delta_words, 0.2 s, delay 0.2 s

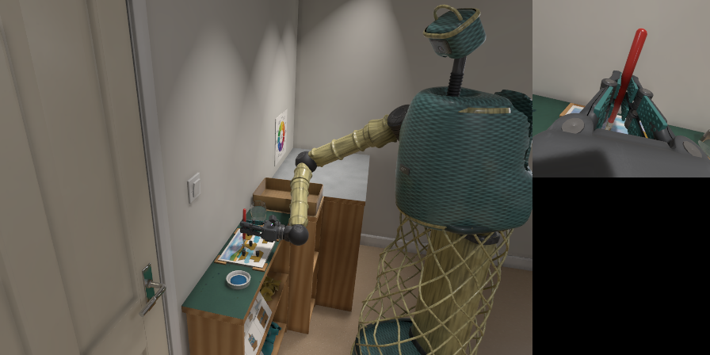R -83 813 1409, -96 -2 27, 27 1 96, 12. Camera 944, 0 38 92, 100 -1 0

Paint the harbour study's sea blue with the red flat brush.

R right 4 up 1 away 9 tipnear 1 close 12
